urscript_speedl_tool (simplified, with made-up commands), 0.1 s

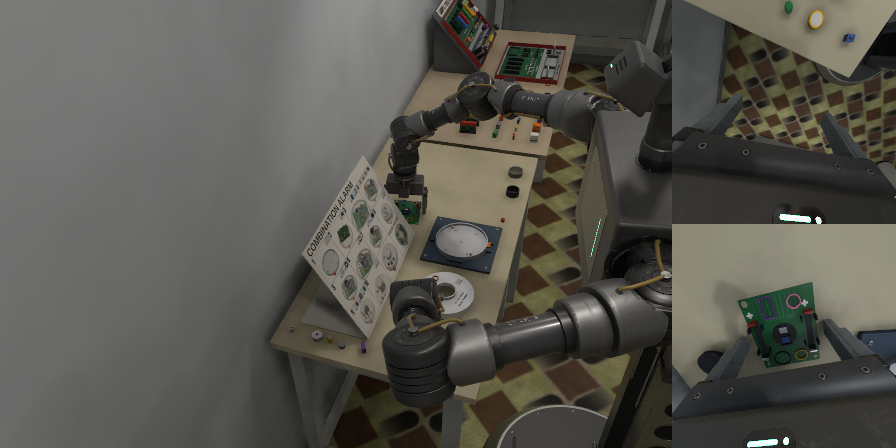R 113 1213 1469, 0 100 0, 98 -1 -21, 104. L 88 1132 759, 0 100 0, 97 0 -22, 110. Base. Camera 1227, -6 65 76, 100 9 0

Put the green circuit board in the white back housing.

right: speedl(in_tool([-0.002, -0.002, 0.011, 0.00, 0.00, 0.00]), a=5)
right: rq_move(14)
left: speedl(in_tool([0.000, 0.000, 0.000, 0.00, 0.00, 0.00]), a=5)
left: rq_move(0)
set_base([0.000, 0.000, 0.00])
